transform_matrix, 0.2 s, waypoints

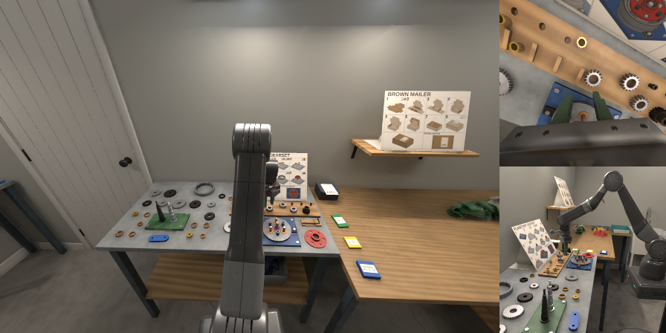R 602 -171 939, 0 0 -100, 42 -91 0, 35. Base. Camera -77 -9 1552, 87 -8 -49, -9 -100 0
matrix: 0.906 0.423 -0.004 0.602 0.423 -0.906 0.000 -0.171 -0.003 -0.002 -1.000 0.939; gripper: 0.035
base: 0.000 0.000 0.000

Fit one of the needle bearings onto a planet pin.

matrix: 0.902 0.431 0.002 0.680 0.431 -0.902 0.000 -0.141 0.002 0.001 -1.000 0.916
base: 0.000 0.001 0.000
